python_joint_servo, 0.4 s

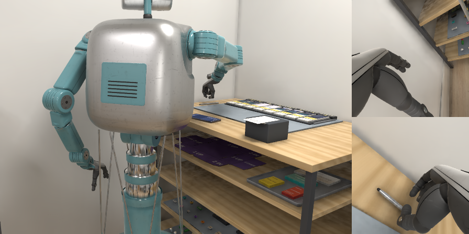R joints 89 16 -98 43 109 -42 -29, 677 -110 875, 0 0 -100, 68 74 0, 11, tips 17 28 107, 18 64 108, 6 43 74. L joints -41 10 -4 77 17 17 -7, 100 270 532, 14 0 -99, -99 0 -14, 96, tips 15 12 123, 21 -106 124, 4 -106 125. Torso joints 290. Base. Camera -1183 -568 1200, 92 32 -22, 34 -94 1
right.servo_j([1.546, 0.281, -1.709, 0.755, 1.901, -0.732, -0.511])
right.gripper.move(0.011)
right.move_thumb(0.017, 0.028, 0.107)
right.move_index(0.018, 0.064, 0.108)
right.move_middle(0.006, 0.043, 0.074)
left.servo_j([-0.711, 0.169, -0.074, 1.344, 0.296, 0.303, -0.117])
left.gripper.move(0.096)
left.move_thumb(0.015, 0.012, 0.123)
left.move_index(0.021, -0.106, 0.124)
left.move_middle(0.004, -0.106, 0.125)
torso.move(0.290)
base.move(0.000, 0.000, 0.000)

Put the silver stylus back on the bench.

right.servo_j([1.766, 0.479, -1.836, 1.246, 1.774, -0.711, -0.121])
right.gripper.move(0.031)
right.move_thumb(0.015, 0.014, 0.109)
right.move_index(0.015, 0.079, 0.109)
left.servo_j([-0.711, 0.168, -0.074, 1.345, 0.296, 0.302, -0.118])
